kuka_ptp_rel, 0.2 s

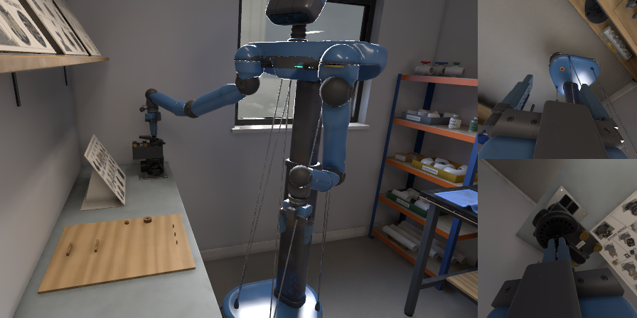R joints 81 59 46 0 -105 166, 179 -854 1116, 0 0 -100, 92 39 0, 8. L joints 5 -20 131 0 -111 -5, 300 233 954, 0 0 -100, 0 -100 0, 94. Torso joints 789. Base. Camera 1180 743 1541, -71 -64 -30, -68 73 4

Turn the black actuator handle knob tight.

R: PTP_REL {A1 0.00, A2 0.15, A3 -0.40, A4 0.00, A5 0.22, A6 0.00}
R: GRIP(8.9)
L: PTP_REL {A1 -0.14, A2 0.01, A3 -0.01, A4 -0.03, A5 0.00, A6 0.12}
